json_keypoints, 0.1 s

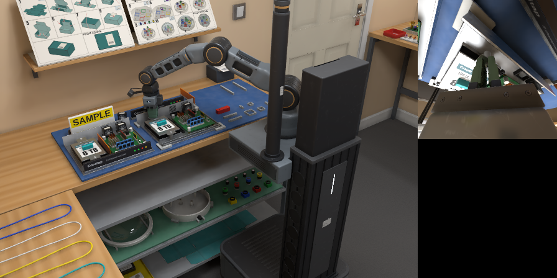R 521 366 923, -1 0 -100, 76 -65 0, 8. Base. Camera -1029 1065 1810, 72 -46 -52, -55 -83 -2
{"arm": {"points": [521.6, 366.3, 1042.6, 510.2, 374.9, 922.6, 531.6, 356.7, 922.6]}, "base": [0.0, 0.0, 0.000]}

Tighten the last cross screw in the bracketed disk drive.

{"arm": {"points": [523.3, 366.6, 1042.5, 518.3, 379.3, 922.5, 527.5, 353.8, 922.5]}}
